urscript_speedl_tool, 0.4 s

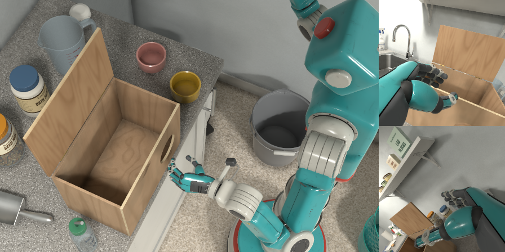R 96 990 923, -58 -13 -81, -82 2 58, 63, tips 10 -8 81, 14 69 82, 3 70 83, -8 70 80, -19 69 68. L -6 1083 481, -37 32 87, 93 18 33, 24, tips 11 -16 81, 14 -49 83, 3 -50 82, -8 -49 80, -18 -51 72. Camera 1374, 1 89 46, 100 -1 0

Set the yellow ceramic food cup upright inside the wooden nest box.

speedl(in_tool([0.000, 0.000, 0.000, 0.00, 0.00, 0.00]), a=5) # right
rq_move(0) # right
set_thumb([0.000, 0.000, 0.000]) # right
set_index([0.000, 0.000, 0.000]) # right
set_middle([0.000, 0.000, 0.000]) # right
set_ring([0.000, 0.000, 0.000]) # right
set_little([0.000, 0.000, 0.000]) # right
speedl(in_tool([0.007, 0.005, 0.120, -0.24, -0.52, 0.34]), a=5) # left
rq_move(158) # left
set_thumb([0.001, 0.001, -0.002]) # left
set_index([0.000, 0.004, -0.002]) # left
set_middle([0.000, -0.002, 0.001]) # left
set_ring([0.000, 0.000, 0.000]) # left
set_little([-0.001, 0.006, 0.000]) # left
